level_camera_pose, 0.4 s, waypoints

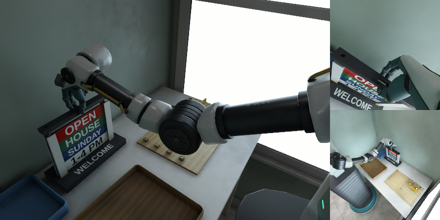R -277 451 627, 0 100 0, -84 0 55, 23, tips 15 28 124, 24 66 125, 6 66 125, -10 41 58, -20 38 54. Base. Camera 698, 2 58 81, 100 -3 0
R431613407500600500416500555023t500500500i500500500m500500500r500500500l500500500 B500500500

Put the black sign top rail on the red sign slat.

R431616407499600500416499554008t501516496i499492498m500491497l501501501
